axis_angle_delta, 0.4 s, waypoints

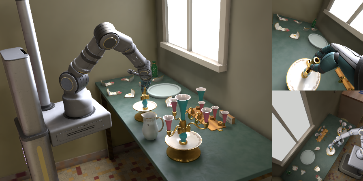R 464 83 175, -14 29 -95, 87 50 3, 16, tips 13 24 104, 20 51 106, 5 53 105. Base. Camera -256 -1151 761, 44 81 -38, 86 -50 -7

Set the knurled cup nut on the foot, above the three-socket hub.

position: 0.0 0.0 -0.6; rotation: -0.64 -0.54 0.55 0.1; gripper: 0.1; thumb: 0.1 1.3 -0.4; index: -0.1 -0.7 -0.2; middle: 0.0 -0.7 -0.2
base: -0.1 0.1 0.0
